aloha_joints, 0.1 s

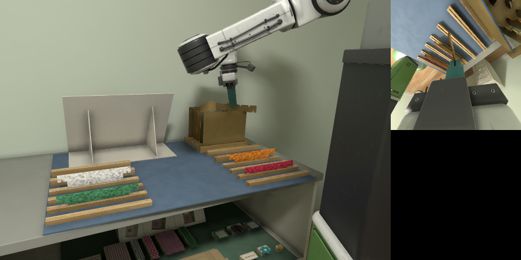R joints -100 64 94 114 -75 -97 -92, 612 194 241, -4 -17 -98, 98 -20 -1, 2. Torso joints 593. Base. Camera -505 316 427, 96 2 -26, 3 -100 3
[-1.747, 1.117, 1.643, 1.982, -1.302, -1.687, -1.614, 0.02, 0.593, 0.000, 0.000, 0.000]

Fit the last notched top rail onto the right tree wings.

[-1.609, 1.205, 1.590, 1.763, -1.368, -1.675, -1.258, 0.00, 0.593, 0.000, 0.000, 0.000]
